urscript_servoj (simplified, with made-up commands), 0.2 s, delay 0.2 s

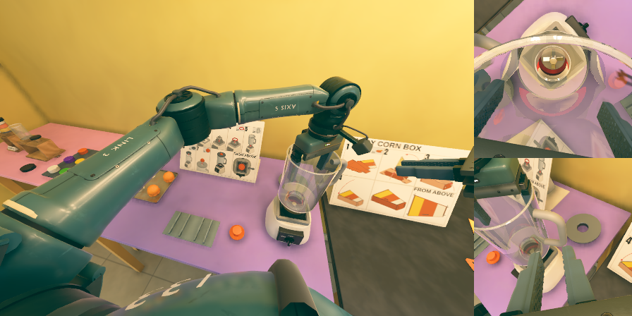R joints 27 89 -15 124 -69 49 -20, 436 -261 378, 53 61 -59, 76 -65 1, 21. L joints 94 -4 -86 67 -87 95 -69, 473 -87 291, 0 0 -100, -64 77 0, 98. Torso joints 470. Base. Head 15 40. Camera 112 22 607, 74 20 -64, 26 -97 0
right: servoj([0.4705, 1.5491, -0.2580, 2.1576, -1.1962, 0.8540, -0.3407])
right: rq_move(207)
left: servoj([1.6491, -0.0652, -1.4982, 1.1699, -1.5247, 1.6661, -1.2127])
left: rq_move(28)
set_torso([0.470])
set_base([0.000, 0.000, 0.0000])
set_head([0.2618, 0.6985])

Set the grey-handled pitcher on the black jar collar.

right: servoj([0.4695, 1.5519, -0.2583, 2.1585, -1.1941, 0.8513, -0.3418])
left: servoj([1.6342, -0.0617, -1.5073, 1.1803, -1.5345, 1.6520, -1.2083])
left: rq_move(0)
